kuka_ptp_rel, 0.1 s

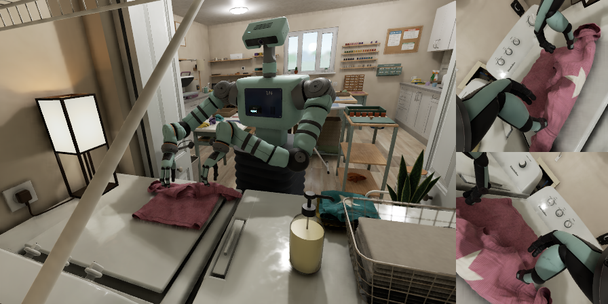R joints 36 42 -31 103 63 -78 42, 528 -174 72, 8 4 -100, 90 42 9, 39, tips 13 13 105, 18 65 105, 3 65 105. L joints 44 7 -50 102 45 -126 107, 442 -41 73, 7 0 -100, -100 -1 -7, 39, tips 13 -13 104, 17 -65 105, 3 -66 105. Torso joints 345. Base. Camera 1015 464 470, -76 -55 -35, -57 82 -6

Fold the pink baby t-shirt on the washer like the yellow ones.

R: PTP_REL {A1 -0.28, A2 -0.21, A3 -0.16, A4 -0.40, A5 -0.51, A6 0.65, A7 -0.43}
R: GRIP(39.4)
L: PTP_REL {A1 -0.07, A2 0.12, A3 -0.47, A4 -0.41, A5 -0.53, A6 0.89, A7 -0.08}
L: GRIP(39.5)
